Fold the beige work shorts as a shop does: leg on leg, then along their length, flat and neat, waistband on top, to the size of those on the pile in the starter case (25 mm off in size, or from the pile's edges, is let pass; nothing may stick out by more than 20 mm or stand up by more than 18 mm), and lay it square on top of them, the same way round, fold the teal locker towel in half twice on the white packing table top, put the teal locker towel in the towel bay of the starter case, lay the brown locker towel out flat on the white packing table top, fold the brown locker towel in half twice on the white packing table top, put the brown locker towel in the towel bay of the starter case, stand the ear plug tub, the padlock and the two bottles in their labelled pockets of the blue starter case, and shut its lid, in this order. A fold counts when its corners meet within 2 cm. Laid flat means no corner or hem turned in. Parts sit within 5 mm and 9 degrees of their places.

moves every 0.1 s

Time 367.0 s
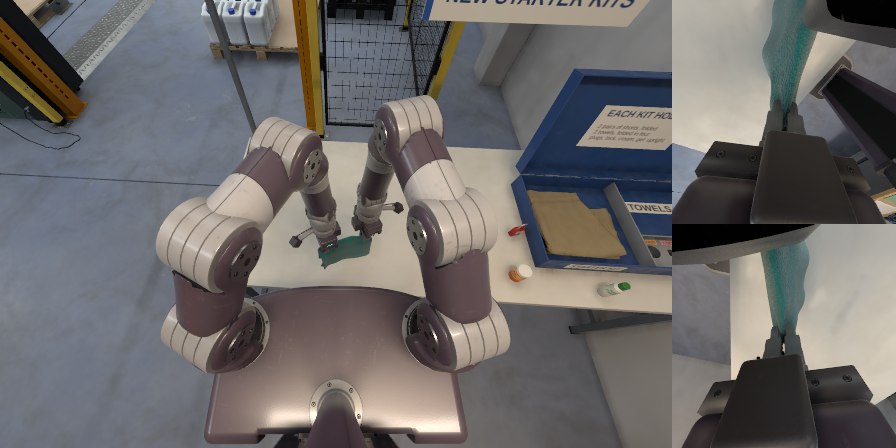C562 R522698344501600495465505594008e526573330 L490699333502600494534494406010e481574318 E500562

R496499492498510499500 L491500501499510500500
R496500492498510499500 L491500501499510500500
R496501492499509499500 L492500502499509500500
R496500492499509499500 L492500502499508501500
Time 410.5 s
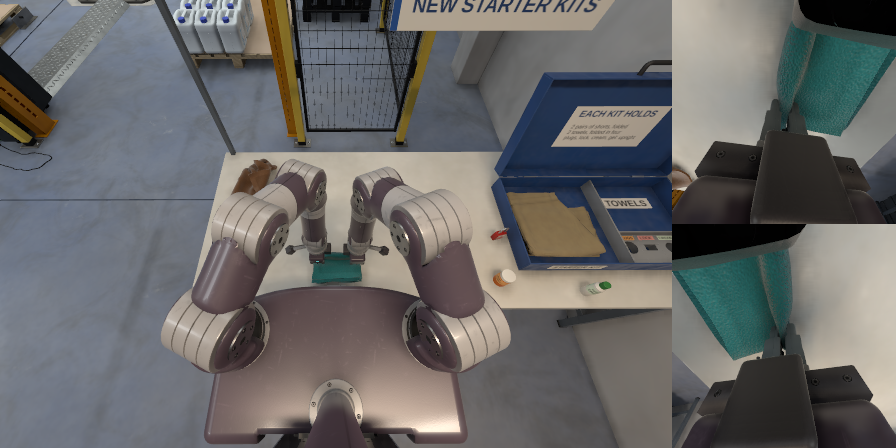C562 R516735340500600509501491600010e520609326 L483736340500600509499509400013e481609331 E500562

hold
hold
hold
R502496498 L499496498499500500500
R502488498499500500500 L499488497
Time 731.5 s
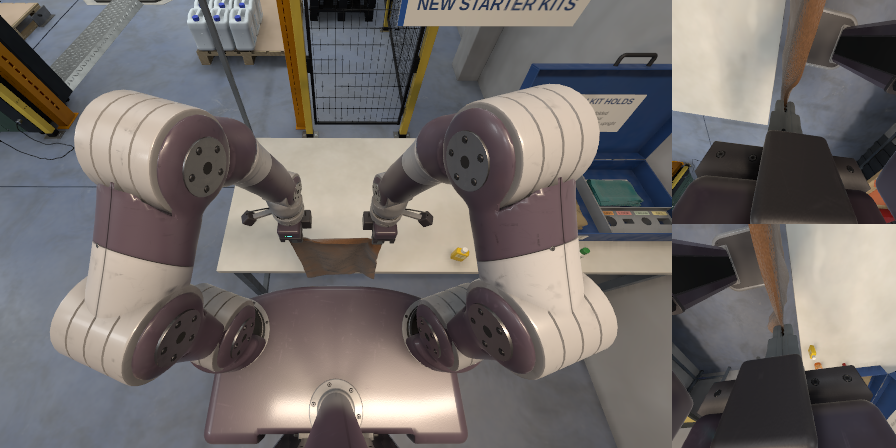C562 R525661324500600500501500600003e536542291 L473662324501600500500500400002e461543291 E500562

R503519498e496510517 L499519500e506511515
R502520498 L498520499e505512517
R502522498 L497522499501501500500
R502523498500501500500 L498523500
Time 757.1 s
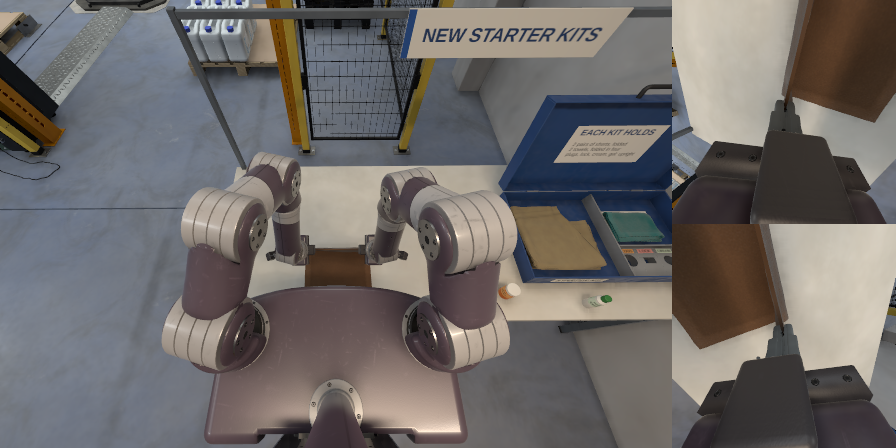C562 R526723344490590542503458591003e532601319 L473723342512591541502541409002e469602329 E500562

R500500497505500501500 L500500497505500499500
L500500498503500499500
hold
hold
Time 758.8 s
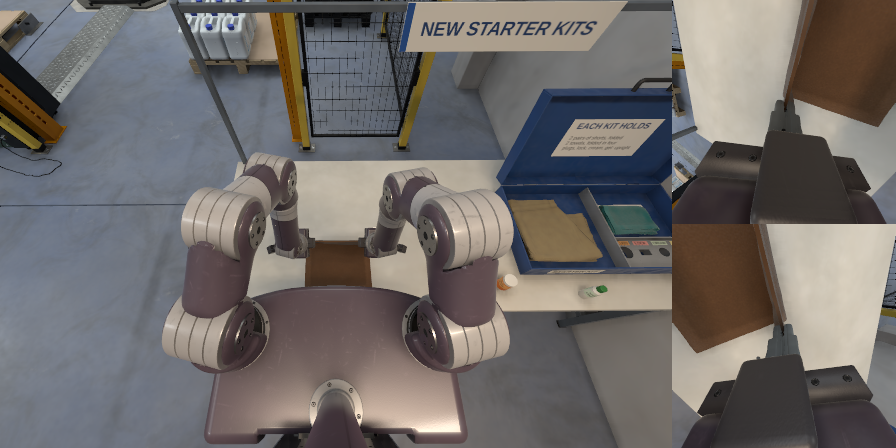C562 R526723353489588545503455589003e533603321 L473724351513588545503545411002e467603331 E500562

R500499513 L499498513 B485499500
R501499514 L500499514 B485500500
R501499515 L500499515 B484500500
R500499516 L499499515 B484500500
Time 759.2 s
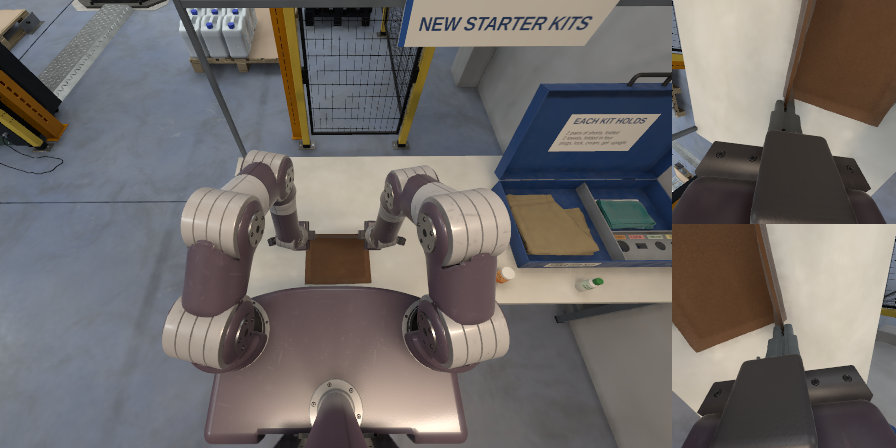C562 R526723359489588545503455589003e534603323 L473724358513588545503545411002e466603333 E500562

R500499515 L499499515 B484500500
R500498515 L500498515 B484500500
R500499514 L500498515 B484500500
R500499515 L500498515 B484500500
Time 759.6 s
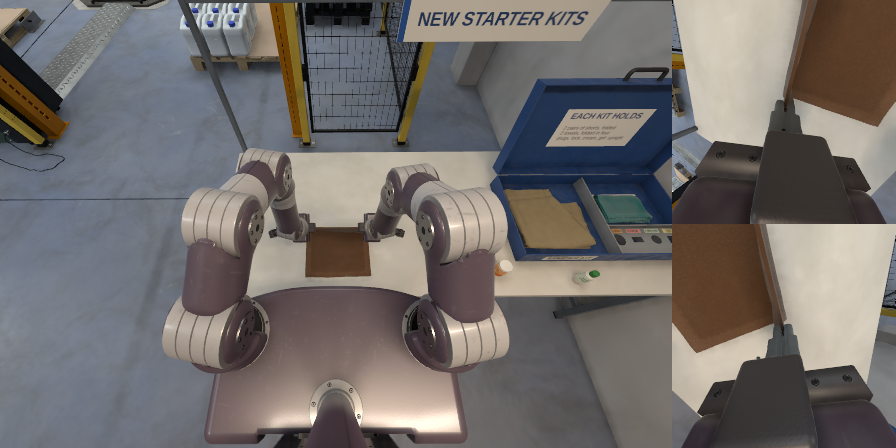C562 R526723366489588545503455589003e535604325 L473724365513588545503545411002e465603334 E500562

R500499514 L499499515 B484500500
R500498514501501500500 L499499514 B485500500
R500499513 L500499513 B485500500
R500499513 L500499512 B486499500
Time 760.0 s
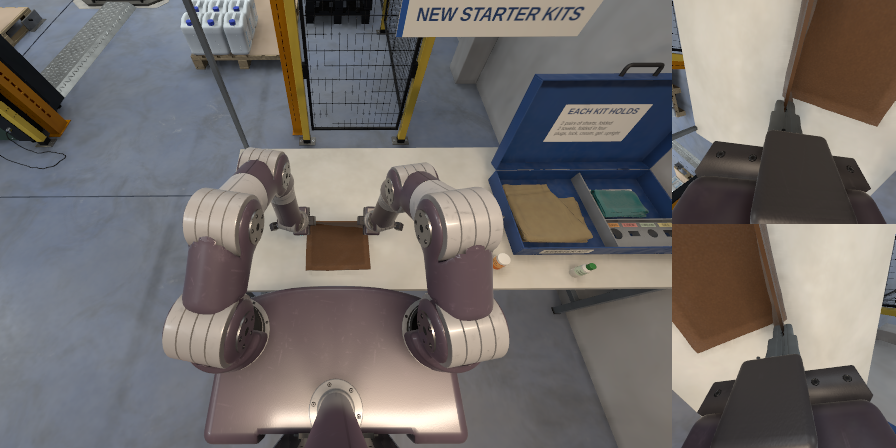C562 R526723373489588546504454589003e536606327 L473724371514589545503545411002e464604335 E500562

R500499512 L500498512 B487499500
R501499510 L500498510 B489500500
R501499509 L500499509 B490500500
R500499508 L499499508 B491500500
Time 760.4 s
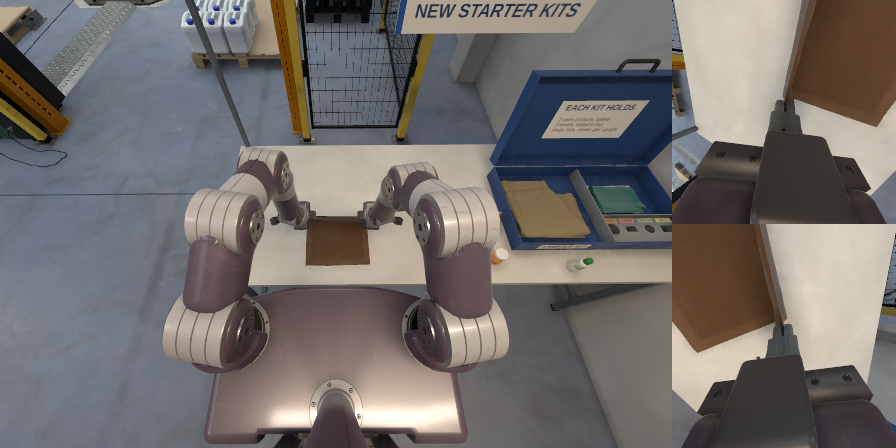C562 R526723378489588546504454589003e536607328 L473724376514588545503545411002e463604336 E500562

R500499507 L499499506 B492500500
R500498505 L500499506 B493500499
R500499503 L500499504 B495500500
R500499502 L500499502 B497500500
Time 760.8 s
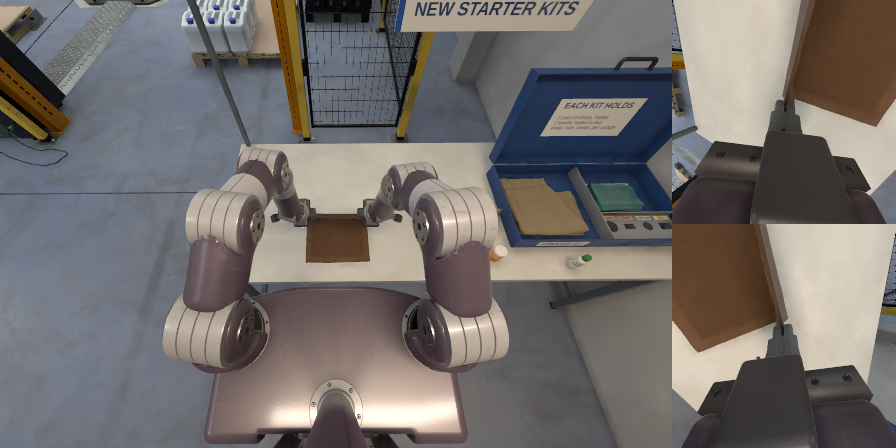C562 R526723380489588546504454589003e536607329 L473724379513588545503545411002e463605336 E500562

R500499501
hold
hold
hold
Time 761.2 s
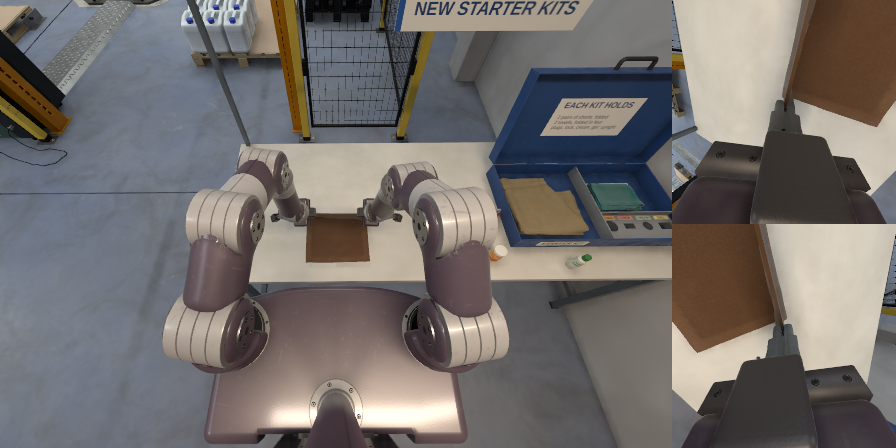C562 R526723380489588546504454589003e536607328 L473724378514588545503545411002e463605335 E500562

hold
hold
hold
hold
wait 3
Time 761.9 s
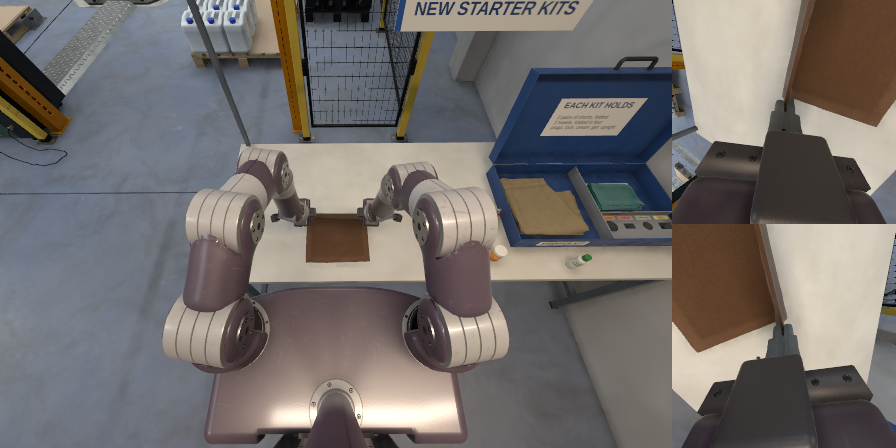C562 R526723380489588546504454589003e536607328 L473724378514588545503545411002e463605335 E500562

hold
R500501496502500499500 L500501496501500501500
R500504493503501498500 L501504493503499502500
R500506490504501497500 L501506491504499503500
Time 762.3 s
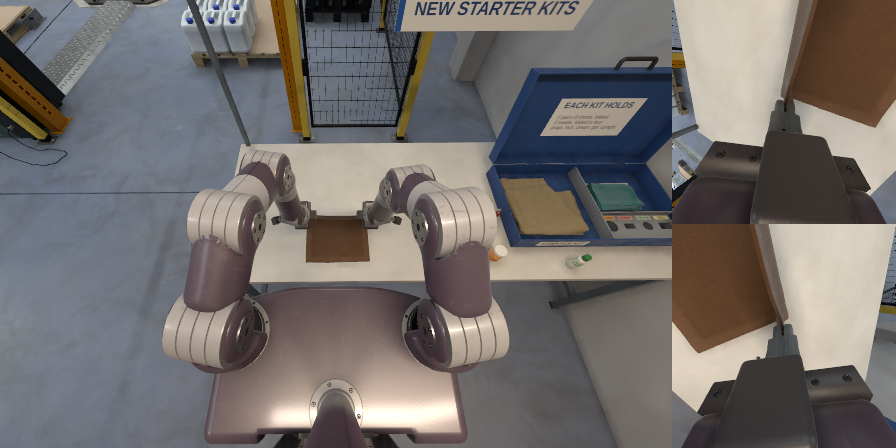C562 R526724379491587548504452588003e535608327 L473725377511588547502547412002e464606335 E500562

R500507489504501497500 L500506489505499503500
R501509487505501497500 L501508487505499503500
R501510486505501496500 L501509486505498504500
R500511486506501496500 L501510486506498505500
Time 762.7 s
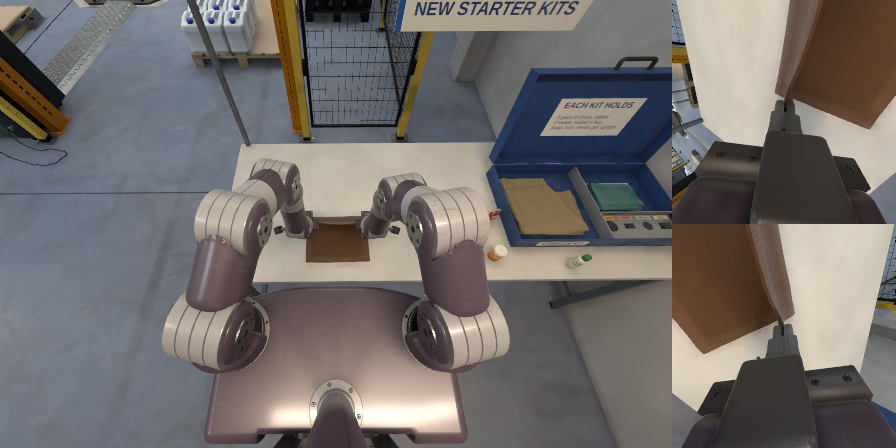C562 R526729373497584554502446584003e532612325 L474729372506585553501553415002e468610333 E500562

R500512485506501496500 L500511484507498505500
R501512484506500497500 L500513483506499504500
R501513483506500498500 L501513483506499503500
R500514483506500499500 L501514482506499501500
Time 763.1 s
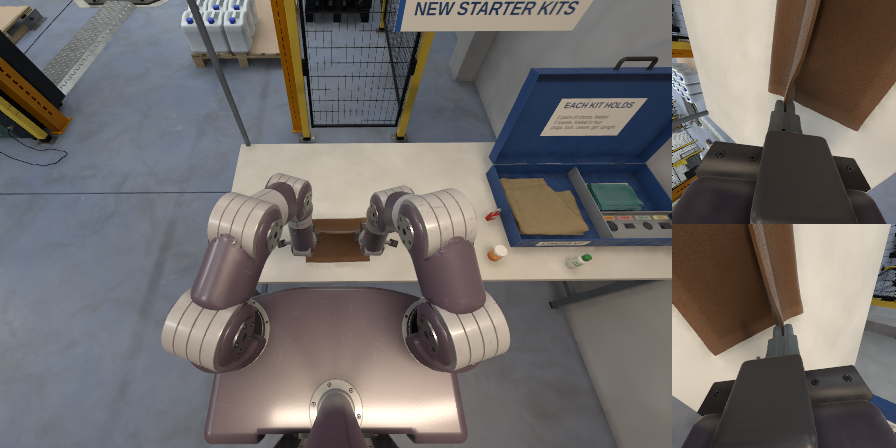C562 R526735367500579561500439579003e529619322 L474735364500580560500560420002e473618330 E500562

R500514484506500500500 L501515481506500500500
R500513484505500500500 L501515481506500500500
R500513484505500500500 L501514482505500500500
R500512484505500500500 L501512483504500500500
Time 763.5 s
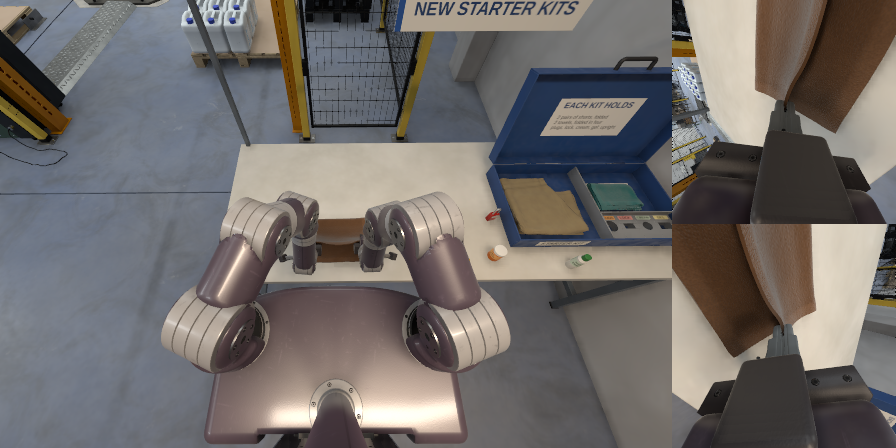C562 R526741360501575567500433575003e527628318 L474742357500575566500566425002e476628325 E500562

R501511484504500500500 L500511483504500500500
R500509485503500500500 L501510484504501500500
R500508486503500500500 L501509485503500499500
R500506488 L500507487502500499500
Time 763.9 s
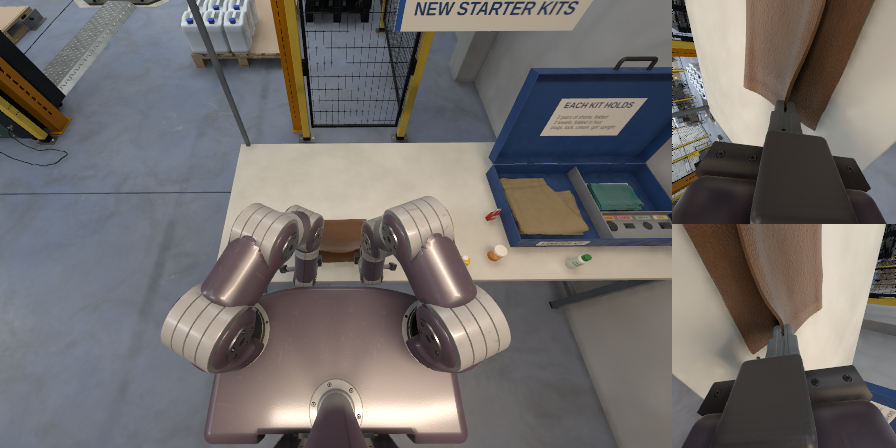C562 R527746354501572570500430572003e526635314 L474746351500572570500570428002e479636320 E500562

R500504491502500500500 L500505489502500500500
R500502494 L500502493
hold
hold
hold
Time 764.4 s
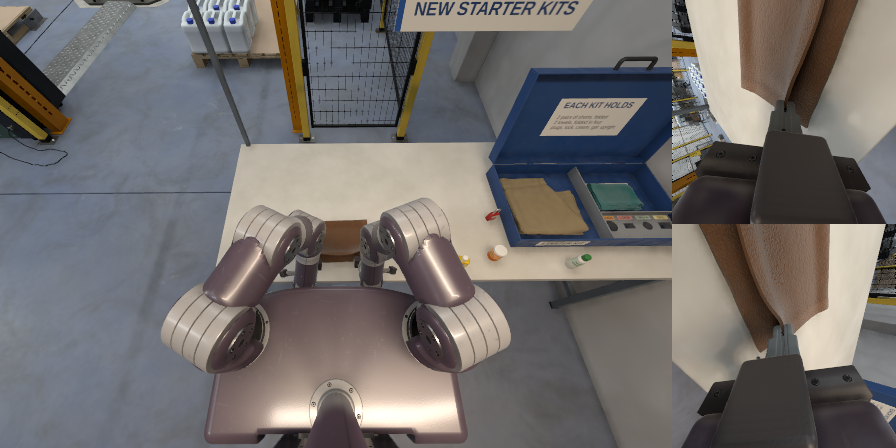C562 R526747352501571571500429571003e525637313 L474747349500571570500570429002e480638318 E500562

R500500498 L500500498
R500500497 L500500497
R500499496 L500499496
R500499495 L499499496
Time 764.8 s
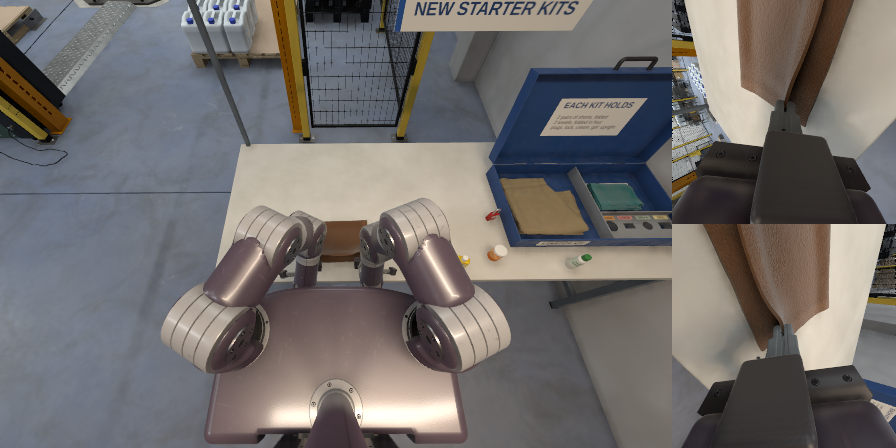C562 R527747351501571571500429571003e525637312 L474747348500571570500570429002e480638318 E500562

R500499495 L499500496
R499500495 L499500496
R499500496 L500500496
R500501496 L500500496
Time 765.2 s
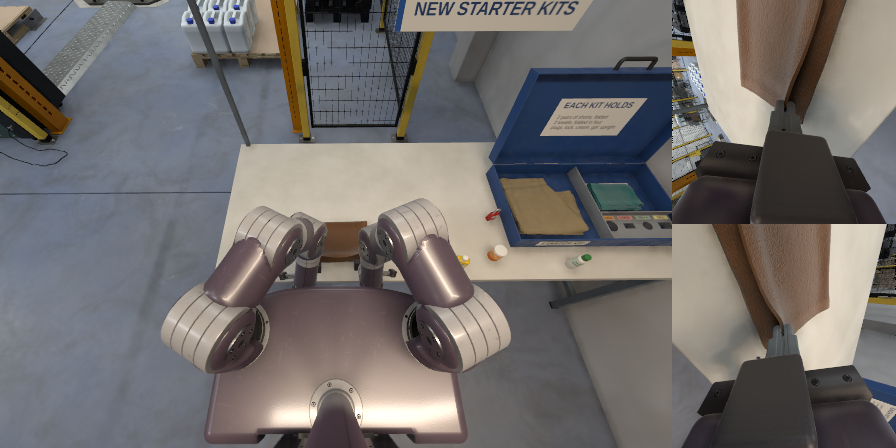C562 R526747350501571571500429571003e524637311 L474748346500571570500570429002e480639317 E500562

R500501496 L500501497
R500501497 L500502498
R500502498 L500502498
R499502498 L500501498
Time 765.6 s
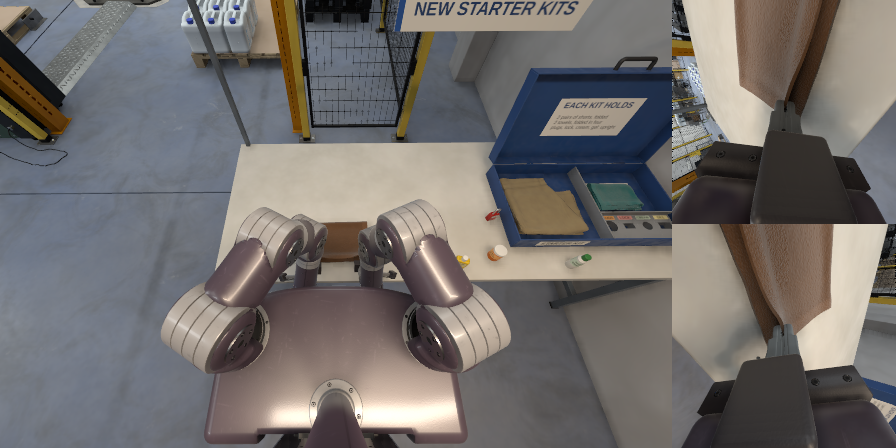C562 R526748349501571571500429571003e524638311 L474749345500571570500570429002e480640316 E500562

hold
L500500499
hold
hold
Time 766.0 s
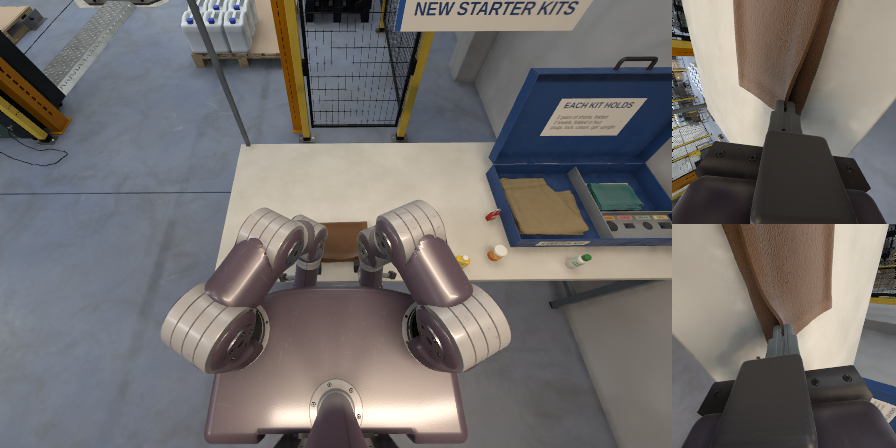C562 R526748348501571571500429571003e524639311 L474749345500571570500570429002e481640316 E500562

R500498501500500500510 L500498500501500500510
R500497502500500500512 L500497501501500500512
R500497501 L500496502
R500497501 L499497502
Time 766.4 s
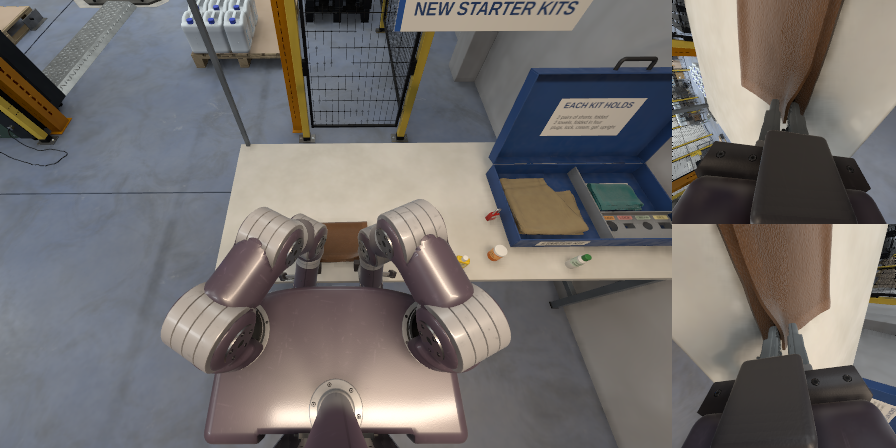C562 R526748349501571570500430571015e524638311 L474748346500570571500571430014e480640316 E500562

hold
L500498499
R500497496 L501496496
R500494492 L500495492
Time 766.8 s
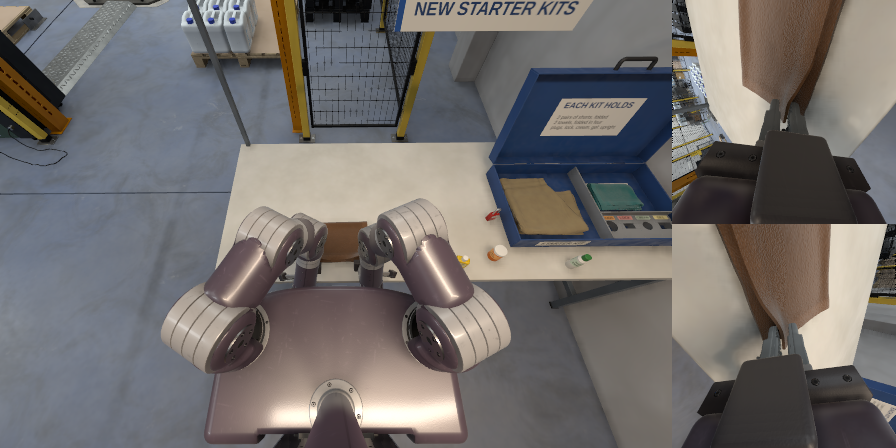C562 R526747349501571570500430571015e524637311 L474748346500570571500571430014e481639316 E500562

R500492491 L500493490
R500491491500500500503 L500491491500500500503
R500489494499500500500 L500489494498500500500
R500487498498500500500 L500488497497500500504
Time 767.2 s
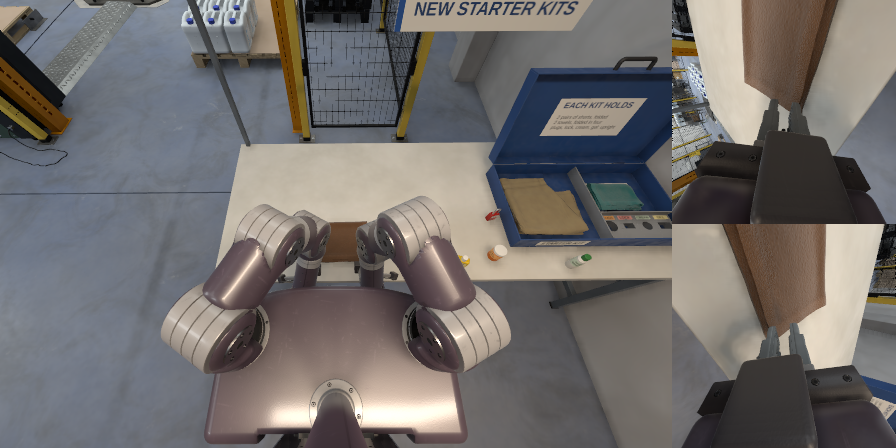C562 R526742346501572570500430572018e523633311 L474743343500572570500570428018e482636316 E500562

R500487499496500500500 L500486499496500500500
R500486500495500500503 L500485500495500500500
R500485499495500500500 L499485500495500500500
R500484499495500500500 L499485500495500500504
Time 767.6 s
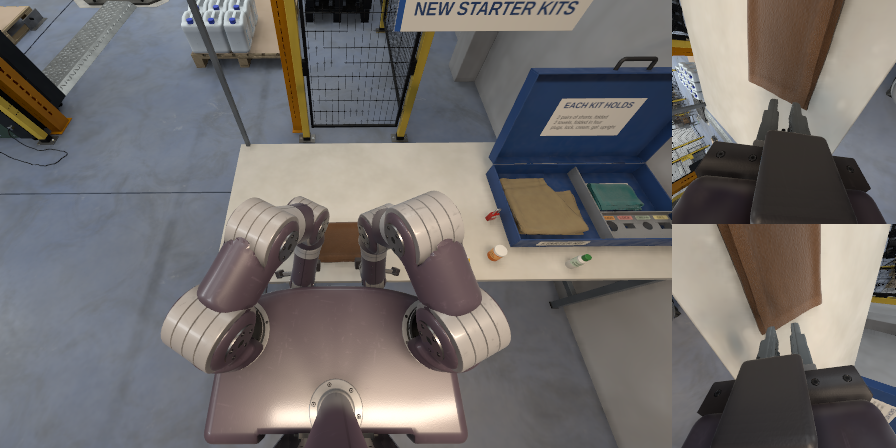C562 R526736346500577564500436577021e523624314 L473737342500577564500564423023e482627320 E500562

R500484500496500500500 L500485500496500500500
R500486500496500500503 L500485500496500500500
R500488500496500500500 L500487500497500500500
R500490501497500500500 L500490500497500500500
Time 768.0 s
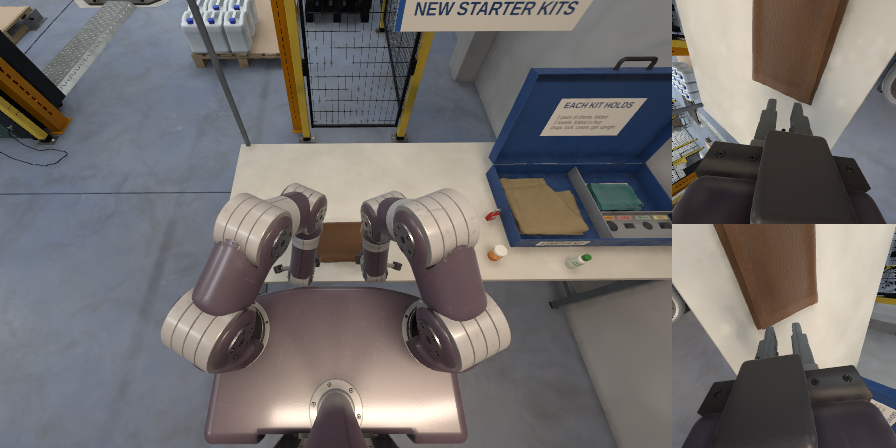C562 R526730346500581559500441581024e524616316 L473731343500580560500560420022e481618322 E500562

R500494500 L500494500
hold
hold
R503498500499499499500 L502498499499499498503
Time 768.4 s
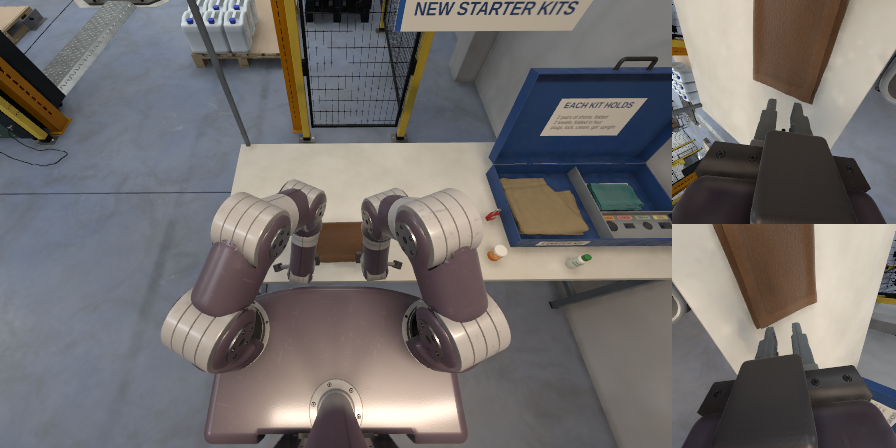C562 R526730346500581559500441581024e524614316 L474730343501581559500559419023e481616323 E500562

R505496501497498498503 L505497498497498496500
R507495502496497497500 L508495498496498495500
R508496501495496497500 L510495499496498495500
R509495502495496497500 L510495498495497494500
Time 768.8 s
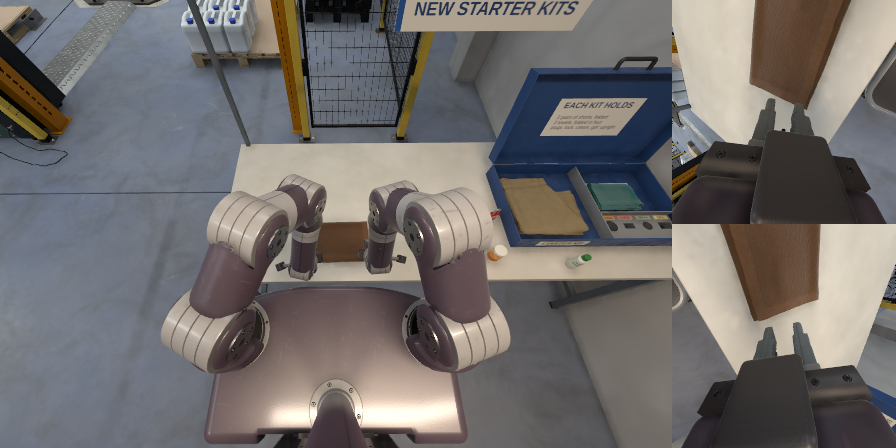C562 R530728347501585553493447585027e528610318 L477729342505584554507553416025e481612324 E500562

R510495502495495497500 L512494497495496493500
R510494501495495497500 L513494497494496493503
R511494502494495497503 L514494497493496493500
R512494503493494496500 L515494496492495493500
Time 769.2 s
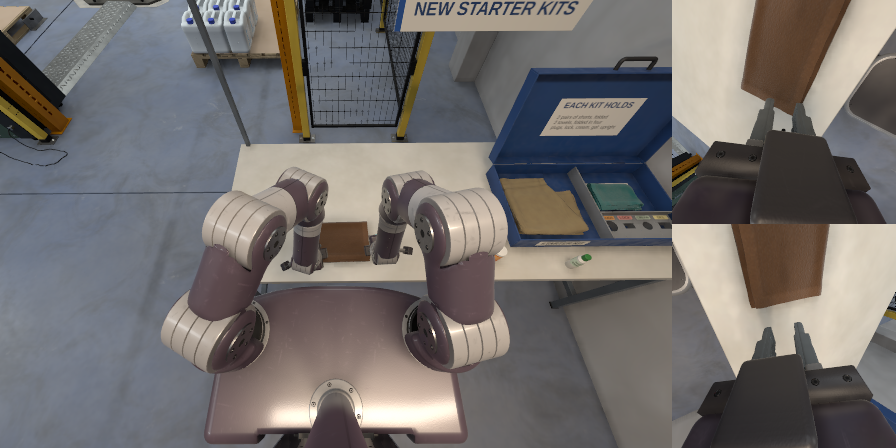C562 R535726348501589546484455588030e533606321 L483726341510588546519544412028e482607324 E500562

R512494503493493496500 L517494496492494493500
R512494502494492497500 L518494496492494494500
R513494502494492497500 L519494496492494494503
R514495502493492497500 L521494495491493494500
